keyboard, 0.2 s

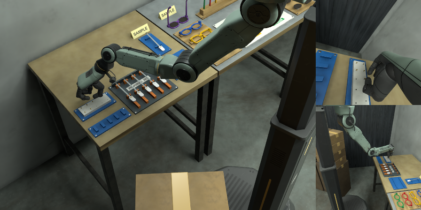R -356 1291 1182, 0 100 0, -99 0 -15, 2, tips 22 41 128, 24 72 130, 8 53 89, -13 49 79. Base. Camera 1324, -3 75 66, 100 5 0

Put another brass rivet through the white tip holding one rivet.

> f6 x1
